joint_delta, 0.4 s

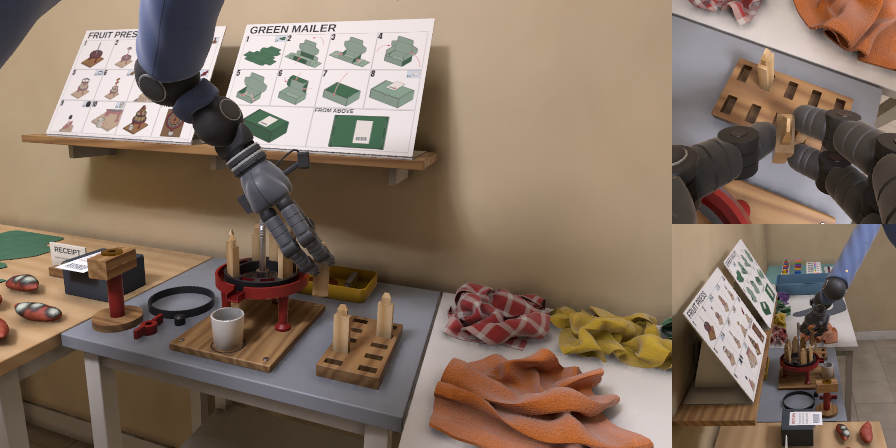R joints 144 8 -133 121 -74 16 -33, 689 -157 168, 33 -50 -80, -82 -57 1, 7, tips 0 -15 176, 15 14 178, -15 14 178. Torso joints 453. Base. Camera 141 -580 395, 79 56 -24, 59 -81 3

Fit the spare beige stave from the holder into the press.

R534466564526519498452493t500513494i500490496m500489496 B500500500
